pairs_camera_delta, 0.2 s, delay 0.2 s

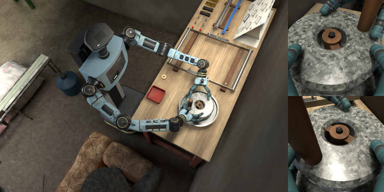R 327 91 1437, 66 -36 66, 69 62 -36, 104, tips 19 -60 131, 19 60 131, -19 80 122, -19 -70 127. L 372 7 1467, -9 99 13, -98 -11 16, 104, tips 19 60 131, 19 -60 131, -19 -80 122, -19 69 128. Base. Camera 2278, -11 -41 -91

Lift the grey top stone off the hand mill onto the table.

R: position x=+3 y=-16 z=-1 rotation rx=+0.5 ry=+0.0 rz=-2.1 thumb thumb_x=+0 thumb_y=+0 thumb_z=+0 index index_x=+0 index_y=+1 index_z=-1 middle middle_x=+0 middle_y=-64 middle_z=+9 ring ring_x=+0 ring_y=+35 ring_z=+7 | L: position x=-8 y=+7 z=-9 rotation rx=-0.9 ry=+0.6 rz=+1.9 grip=+1 thumb thumb_x=+0 thumb_y=+0 thumb_z=+0 index index_x=+0 index_y=-1 index_z=+1 middle middle_x=+0 middle_y=+65 middle_z=+9 ring ring_x=+0 ring_y=-30 ring_z=+7 | base forward=+0 left=+0 turn_left=+0.0
